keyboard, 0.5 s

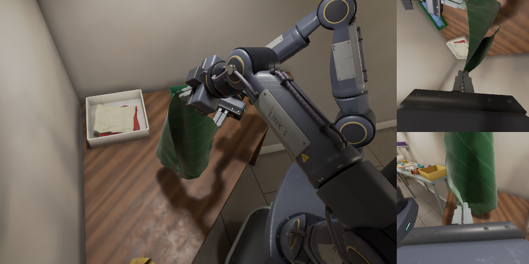R 73 685 551, -49 33 -81, -86 -2 51, 2. L -11 458 472, -50 73 46, -31 35 -88, 2. Base. Camera 889, 3 78 62, 100 -4 0

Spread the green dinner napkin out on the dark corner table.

R> d34 r24 w34 i10 e1 l6 z2 L> d13 f11 s10 i3 q11 l15 z2
